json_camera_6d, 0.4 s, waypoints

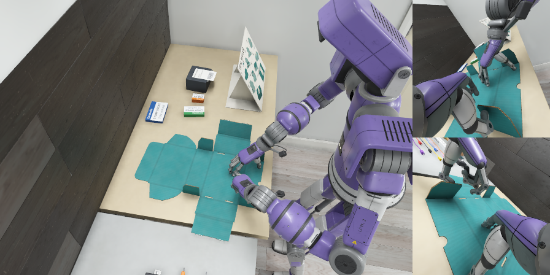R 169 138 1379, -4 65 76, -96 19 -22, 96, tips 12 -14 122, 21 106 124, 4 112 124, -12 107 122. L 137 211 1258, -8 52 85, 40 80 -45, 25, tips 20 -21 105, 16 -78 107, 6 -44 74, -10 -40 66. Base. Camera 1147, 1 -65 -76
{"right": {"position": [0.169, 0.138, 1.379], "rotation": [0.288, 0.733, -0.617, -0.957, 0.194, -0.217], "gripper": 0.096, "thumb": [0.012, -0.014, 0.122], "index": [0.021, 0.106, 0.124], "middle": [0.004, 0.112, 0.124], "ring": [-0.012, 0.107, 0.122]}, "left": {"position": [0.137, 0.211, 1.258], "rotation": [0.914, -0.298, 0.274, 0.396, 0.799, -0.453], "gripper": 0.025, "thumb": [0.020, -0.021, 0.105], "index": [0.016, -0.078, 0.107], "middle": [0.006, -0.044, 0.074], "ring": [-0.010, -0.040, 0.066]}, "base": [0.000, 0.000, 0.000]}

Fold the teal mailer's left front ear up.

{"right": {"position": [0.172, 0.146, 1.385], "rotation": [0.281, 0.732, -0.621, -0.959, 0.204, -0.195], "gripper": 0.093, "thumb": [0.022, -0.008, 0.124], "index": [0.021, 0.106, 0.124], "middle": [0.005, 0.104, 0.127], "ring": [-0.012, 0.106, 0.121]}, "left": {"position": [0.144, 0.206, 1.306], "rotation": [0.909, -0.305, 0.284, 0.406, 0.802, -0.439], "gripper": 0.031, "thumb": [0.020, -0.015, 0.107], "index": [0.015, -0.078, 0.108], "middle": [0.006, -0.043, 0.074], "ring": [-0.010, -0.040, 0.066]}, "base": [0.000, 0.000, 0.000]}
